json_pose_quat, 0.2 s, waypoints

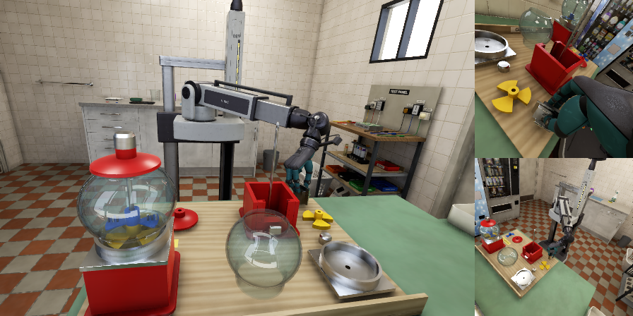R 584 326 74, 17 13 -98, 32 -94 -7, 22, tips 15 29 122, 23 66 123, 6 66 123, -8 28 65, -17 31 56. Base. Camera 1234 -17 401, -93 17 -32, 16 98 6
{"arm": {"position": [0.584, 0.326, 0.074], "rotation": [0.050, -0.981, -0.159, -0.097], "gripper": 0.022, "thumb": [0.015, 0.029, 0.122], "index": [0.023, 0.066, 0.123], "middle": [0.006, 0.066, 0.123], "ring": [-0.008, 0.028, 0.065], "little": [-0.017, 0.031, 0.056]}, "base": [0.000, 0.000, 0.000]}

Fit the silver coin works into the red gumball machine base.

{"arm": {"position": [0.583, 0.326, 0.065], "rotation": [0.045, -0.981, -0.164, -0.098], "gripper": 0.007, "thumb": [0.017, 0.043, 0.117], "index": [0.023, 0.060, 0.121], "middle": [0.006, 0.058, 0.120], "ring": [-0.008, 0.028, 0.063], "little": [-0.017, 0.031, 0.057]}}
